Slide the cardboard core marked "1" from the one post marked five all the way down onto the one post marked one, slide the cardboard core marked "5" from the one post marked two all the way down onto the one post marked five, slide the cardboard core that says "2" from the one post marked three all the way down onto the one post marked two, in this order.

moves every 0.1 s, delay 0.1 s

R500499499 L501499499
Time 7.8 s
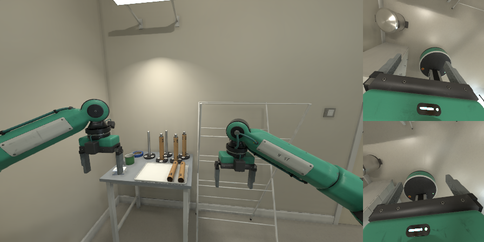C511 R549582351500600499600500492110e620565306 L431564348500600499600500492110e364549300 E504510

E508510
E529536
E557570
E582600
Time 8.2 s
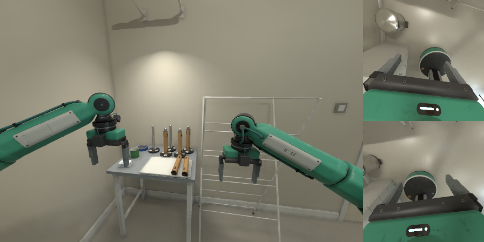C517 R560579345500600499599500483110e627562295 L443561354500600499599500483110e371546312 E509516

E595615
E591610
E571585
E542551
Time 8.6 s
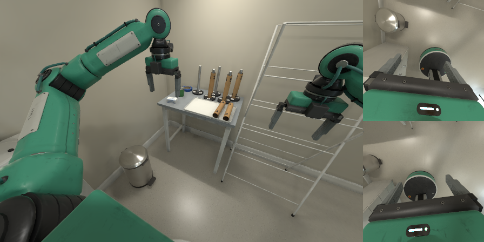C543 R599569318500600499586500448110e643552246 L493551368500600499586500448110e411536355 E531542

hold
hold
hold
hold
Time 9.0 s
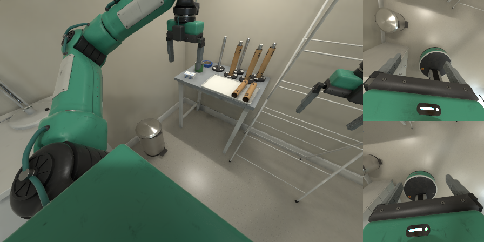C548 R605567312500600499582500443110e644551237 L502549369499600499582500443110e420534362 E535547

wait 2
B502501499
B510503495
B523506489
B536510484
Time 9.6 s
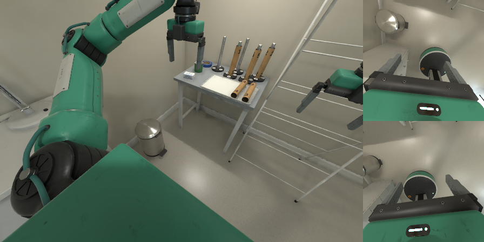C548 R605567312500600500582500443110e645551239 L502549369500600499582500443110e421535363 E535547

R502502502 B545513479
B549514477
B550514477
L498497496 B546513479
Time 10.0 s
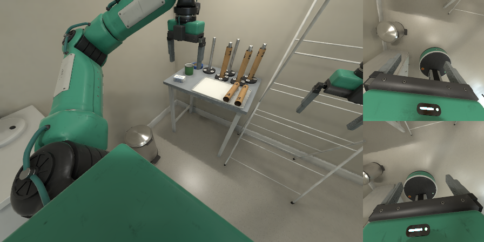C548 R605567312500600499582500443110e643551236 L502549369499600499582500443110e418534358 E535547

B537510482
B525507487
B512504494
hold
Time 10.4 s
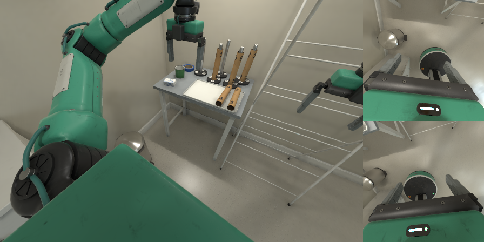C548 R604567311500600499582500443110e644550236 L502549368499600499582500443110e419534361 E535547

hold
hold
hold
hold
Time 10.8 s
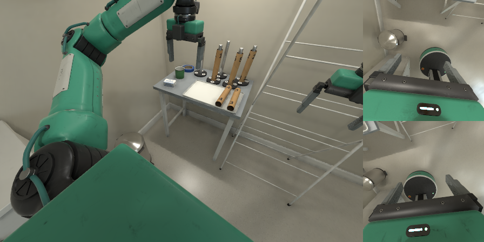C548 R605567312500600499582500443110e644551237 L502549369499600499582500443110e420534362 E535547

hold
hold
hold
hold
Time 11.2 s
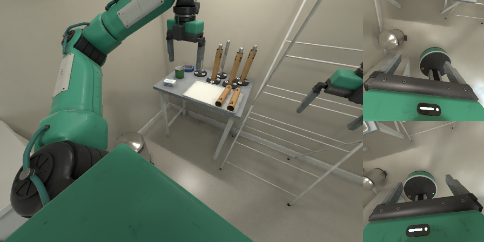C548 R605567312500600499582500443110e644551237 L502549369499600499582500443110e420534362 E535547

hold
R500498499 L500498499
R500495499e500496501 L500494499e502496501
R499491499e500492501 L500490498e502492501
R499487498e500489501 L500487498e501488501
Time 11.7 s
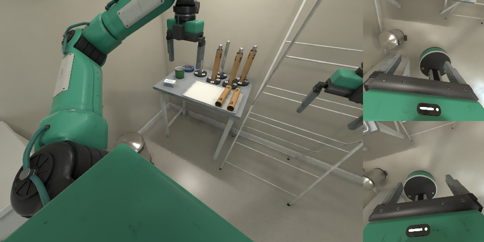C548 R605567312500600499582500443110e644551237 L502549369499600499582500443110e420535362 E535547

R500485498e500486501 L499485498e501486500
R500481499e500482501 L500481499e501482500
R500478499e499480501 L500478499e502480501
R500474499e499477502 L500474499e503477501
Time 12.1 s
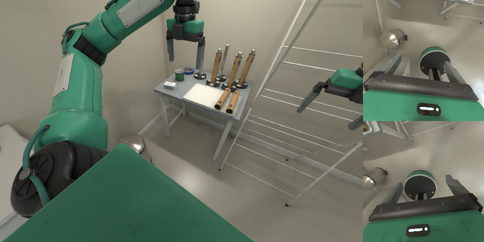C548 R605567312500600499582500443110e644552237 L502549369499600499582500443110e420536361 E535547

R500472499e499476502 L500472498e503476501
R500472499e499476502 L500472498e503476500
R499477498e499479501 L500477499e502479501
R500479498e500480501 L499479499e502480501
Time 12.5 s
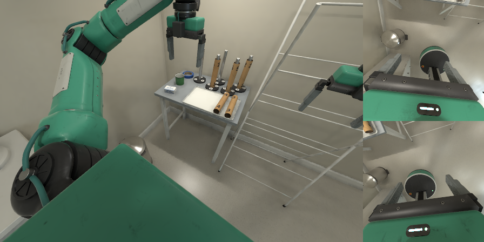C548 R604565311500600499582500443110e644551237 L502548369499600499582500443110e420535361 E535547

R500478499e500479501 L500478499e501479501
R500478499e500478501 L500477499e501478500
R499479499e500480501 L500479498e502479501
R500478498e500480501 L499478498e502479501
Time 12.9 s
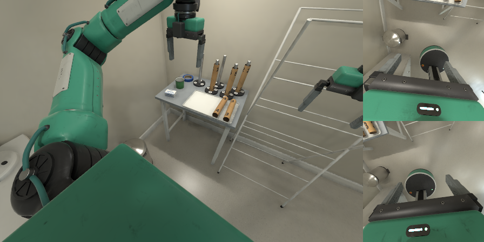C548 R605566312500600499582500443110e644551237 L502548369499600499582500443110e420535361 E535547

R500475499e499478501 L500475499e502477501
R500476499e500478501 L500476499e502477501
R500477499e499478501 L500476498e502478501
R500478498e500479501 L500477498e502479501
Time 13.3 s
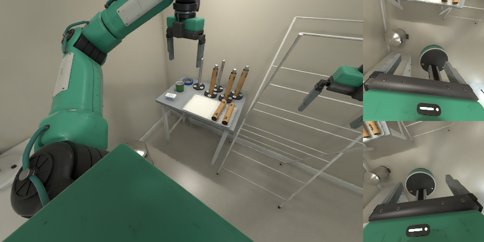C548 R605566312500600499582500443110e644550237 L502548369499600499582500443110e420534361 E535547

R500477498e500478501 L500476499e502478501
R499476498e499477501 L500476499e502477500
R499480499e499481501 L499480498e501480500
R500481499e499483502 L499481498e502483501
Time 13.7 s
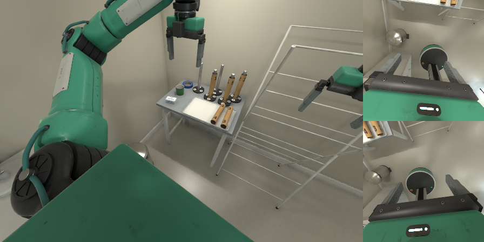C548 R604565312500600499582500443110e644550237 L502547369499600499582500443110e420534361 E535547

R500480499e500482502 L500480499e502482501
R500479499e500480501 L500479499e502480501
R500477498e500479501 L500477498e502478501
R500476498e500478501 L500476498e502477501
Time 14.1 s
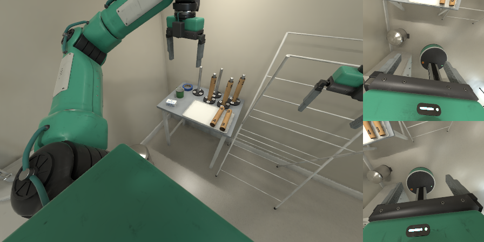C548 R605566311500600499582500443110e644550237 L502548369499600499582500443110e420534361 E535547

R500475498e499477501 L500475498e503476501
R500478499e500478501 L500477498e502478501
R500476499e499477501 L500476499e502477501
R499476499e499478501 L500476499e502477501
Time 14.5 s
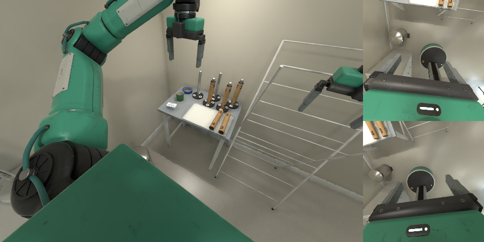C548 R605566312500600499582500443110e644550237 L502548369499600499582500443110e420534361 E535547

R499477498e499478501 L500476499e502478501
R500477498e499478501 L499476498e502478501
R500476498e499478501 L500476498e502477501
R500476499e499478502 L500476498e502477501
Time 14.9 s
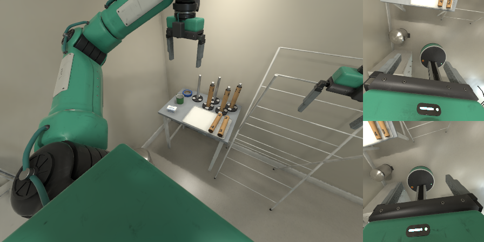C548 R605566311500600499582500443110e644550237 L502548369499600499582500443110e420534361 E535547

R500476499e499477501 L500476498e502477501
R500476498e499477501 L499476499e502477501
R499475498e499477501 L500475498e502477501
R499476498e499478501 L500476498e502477501
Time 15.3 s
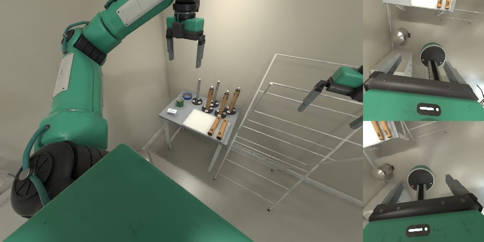C548 R604566311500600499582500443110e644551237 L502548369499600499582500443110e420535361 E535547

R500478499e500478501 L500478498e502478501
R500482498e500480500 L500481499e501480501
R500485498e500484500 L500484499e501483501
R500488498e500489501 L500488498e501488501
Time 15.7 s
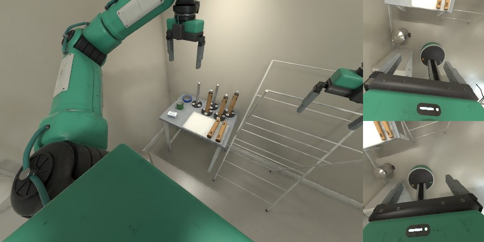C548 R604567311500600499582500443110e644551237 L502549369499600499582500443110e419534361 E535547

R500491499e499493502 L500492498e502493501
Le502498501
hold
hold
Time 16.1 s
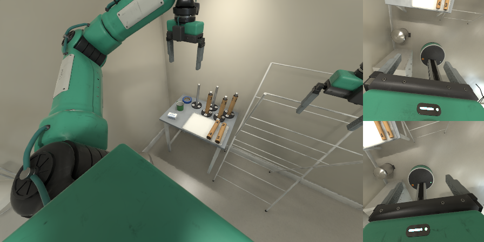C548 R605568311500600499582500443110e644551237 L502550369499600499582500443110e419535361 E535547

B501500500
B505501498
L500498498 B511503495
B518506491
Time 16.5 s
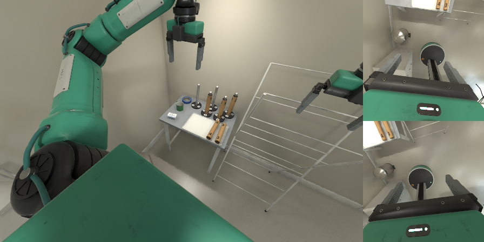C548 R605567312500600499582500443110e644551238 L502549369500600499582500443110e419535361 E535547

B525508488
B532509485
B538510482
B543512480
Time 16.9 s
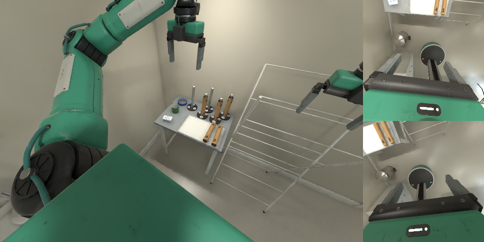C548 R605568312500600499582500443110e644551237 L502550369499600499582500443110e420535362 E535547

B547514478
B550514476
B553515474
B555515474
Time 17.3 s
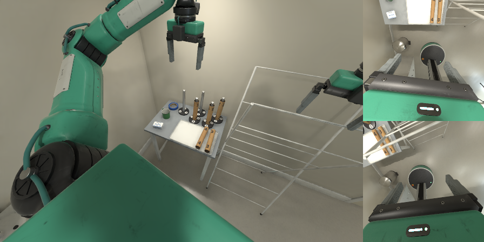C548 R605567312500600499582500443110e644551237 L502549369500600499582500443110e420535362 E535547

B556516474
B557516473
B555515474
B554514475
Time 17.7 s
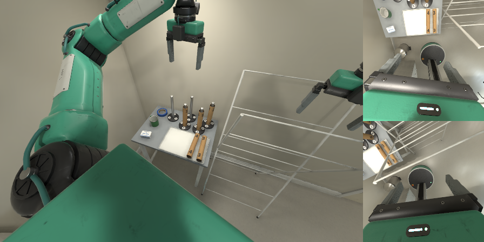C548 R604568311500600499582500443110e643551235 L502550369499600499582500443110e417535357 E535547

B551514476
B546513477
B541512480
B537511483
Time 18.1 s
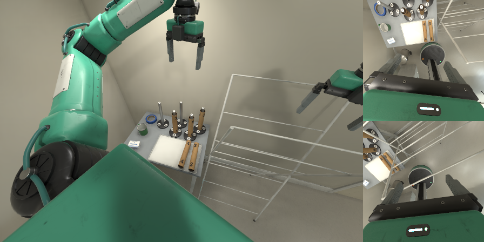C548 R604568311500600499582500443110e643551235 L502549368499600499582500443110e417535358 E535547

B531509486
B524507489
B517505492
B510503495
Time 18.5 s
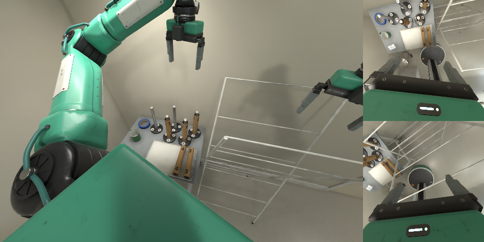C548 R604568311500600499582500443110e643551235 L502550368499600499582500443110e418535359 E535547

hold
hold
hold
hold
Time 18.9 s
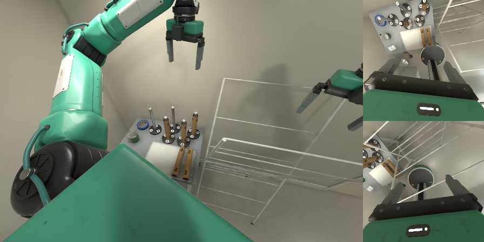C548 R604567311500600499582500443110e644551237 L502549368500600499582500443110e419535361 E535547

hold
L498509503500499500460e497501499
L494518506500498500500e488498495
L489530510500497500500e481500493
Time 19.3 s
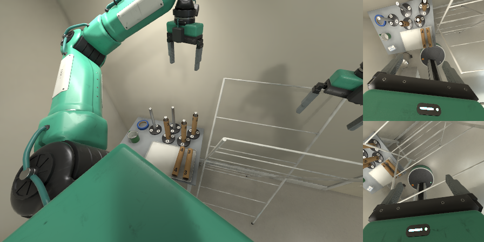C548 R604567311500600499582500443110e644551236 L500555370499600499583500444071e416534360 E535547

L485540514501496500500e480508494
L484548517501495500500e481518496
L484550519500495499500e482522496
L485551519500495499500e484521496
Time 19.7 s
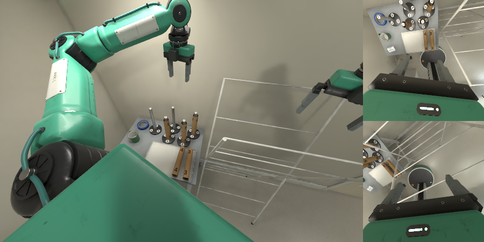C548 R605567312500600499582500443110e644551237 L495572377499600499586500449070e408540358 E535547

L485550519500495500500
L485550518500495500500
R500499497 L484550518501495500500
L485550517501495500500
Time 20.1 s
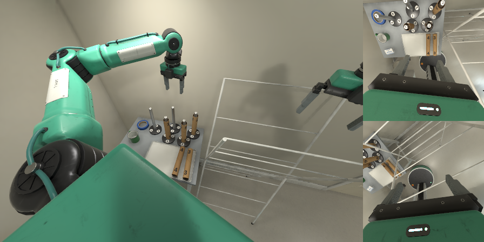C548 R604567311500600499582500443110e644551237 L488594386499600499590500456070e401549356 E535547

L485550518501495500500
L485550518500495499500
L485550518500495499500
L485550518501495500500
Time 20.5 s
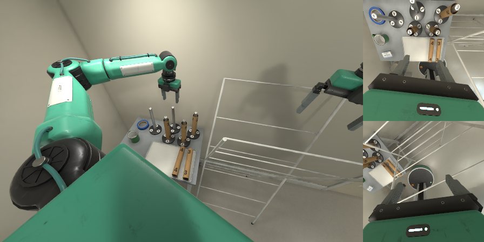C548 R605567311500600499582500443110e644551237 L481618395500600499593500463070e398556354 E535547

L484550518501495500500
L484550518501495500500
L485549518501495500500e507511504
L486548518501495500500
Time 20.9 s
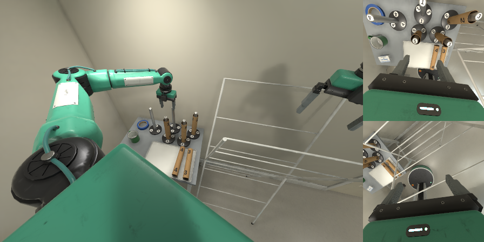C548 R605567311500600499582500443110e644551237 L475637402499600499595500469070e399562354 E535547

L487544516501495500500
L490534511500496500500
L494522507
L497510503501499499500
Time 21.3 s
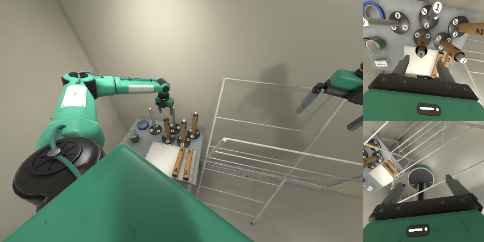C548 R605568311500600499582500443110e644551236 L471653408499600499597500474070e401566355 E535547

hold
hold
hold
hold
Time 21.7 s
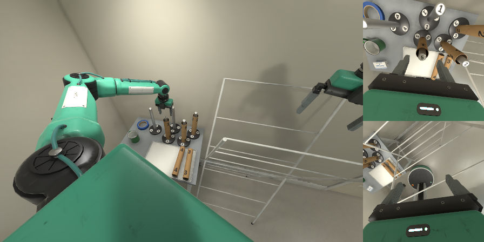C548 R605567311500600499582500443110e644551236 L470654408500600500597500475070e401566355 E535547

hold
hold
L501497498
L501497497
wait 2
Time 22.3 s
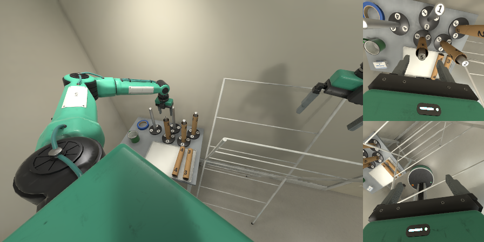C548 R605567311500600499582500443110e644551237 L471653408500600500597500475070e401566355 E535547

L500499499
L500504499
L499511498
L498523497
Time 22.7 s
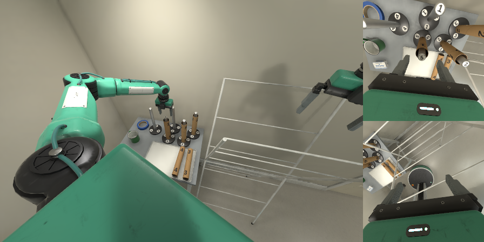C548 R605567311500600499582500443110e644551237 L470657408500600500597500475070e401567355 E535547

L497534498e511511505
L498540498e514512506
L499537498500500500500
L500529498
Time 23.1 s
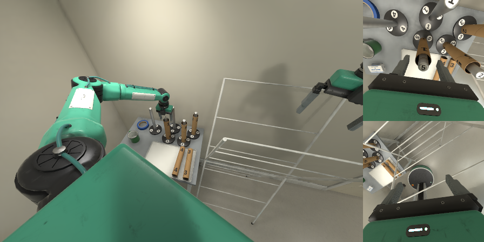C548 R605568311500600499582500443110e644551236 L469673407500600499597500475070e405572357 E535547

L500519499
L501510499
L500504498
hold
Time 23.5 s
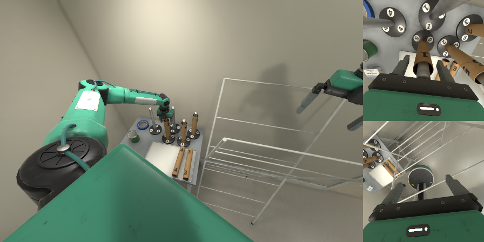C548 R604568311500600499582500443110e644551236 L470677408500600500597500475070e407575357 E535547

hold
hold
L501498499500500500469
hold
hold
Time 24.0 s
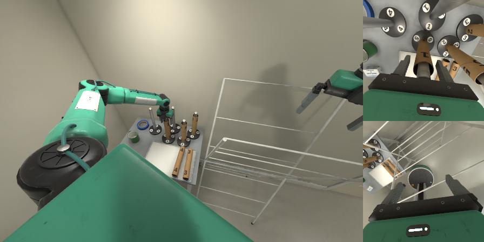C548 R605568311500600499582500443110e644551236 L470677408500600500597500475044e407575357 E535547

hold
L500492498
L500479498
L500464499
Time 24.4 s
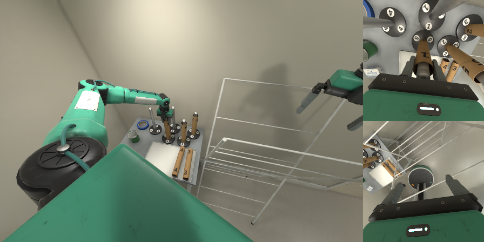C548 R604568311500600499582500443110e644551236 L470674407500600500597500475042e406573357 E535547

L499451498
L499442498e489479497
L500440498
L501440499
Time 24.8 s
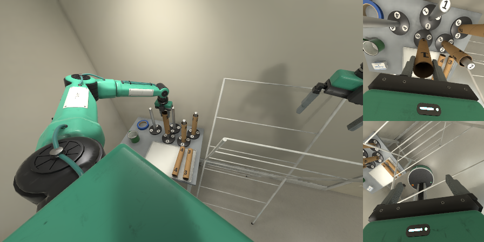C548 R605567311500600499582500443110e644551237 L469652408500600500597500475042e399565355 E535547

L500440499
L500440499
L500441499
Re499501502 L500440498500500501500e499484500
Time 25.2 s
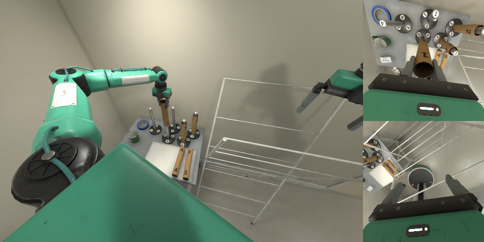C548 R605567311500600499582500443110e644551237 L470624408500600500597500475042e396559352 E535547

L500440498e502483501
L503446505
L509458518
L515473532
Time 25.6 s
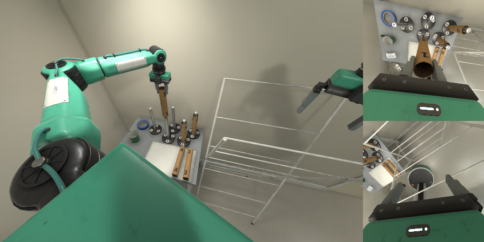C548 R605567311500600499582500443110e644551237 L471606411500600499597500475042e398553354 E535547

L520488541
L521498544
L520502542e546497520
L516504534502500500500
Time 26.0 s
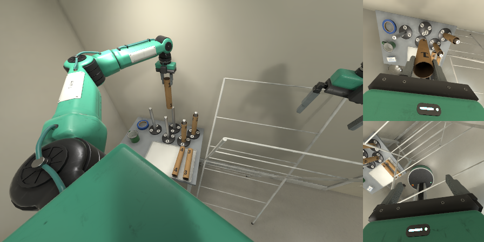C548 R604567311500600499582500443110e644551236 L479603429500600498597500475042e414552362 E535547

L510508521
L504509510
hold
hold
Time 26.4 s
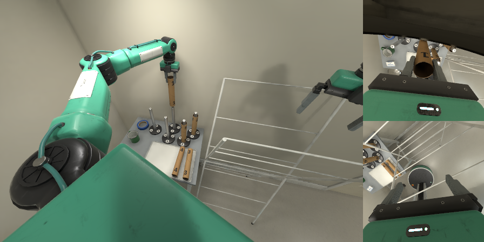C548 R604567311500600499582500443110e644551236 L482607435500600500597500475042e421553364 E535547

hold
hold
L502507497
L503516496
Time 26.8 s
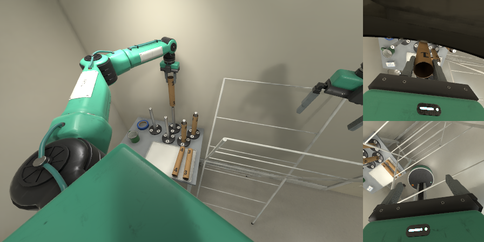C548 R604567311500600499582500443110e644551236 L482609435500600500597500475042e421553364 E535547

L502522497
L500523498
L500527498
L500533498
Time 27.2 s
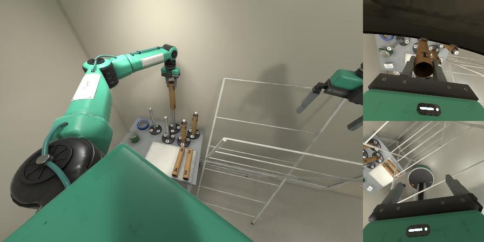C548 R604567311500600499582500443110e644551236 L482618435500600500597500475042e421558364 E535547

L501542498e508514502
L501549499
L500553499
L500554498
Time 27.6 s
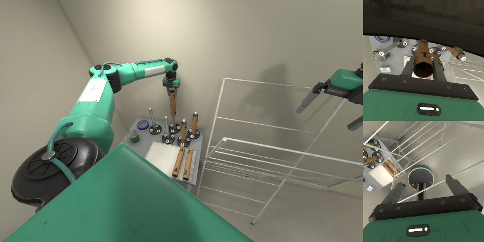C548 R604567311500600499582500443110e644551236 L482638435500600500597500475042e424565365 E535547

L500553498
L501553498e519524502
L501553499e521524501
L500550499e522525500
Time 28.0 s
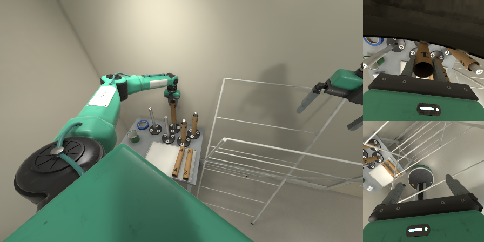C548 R604567311500600499582500443110e644551236 L482661435499600500597501475042e429575365 E535547

L500541498
L500530498
L500519498
L500511498
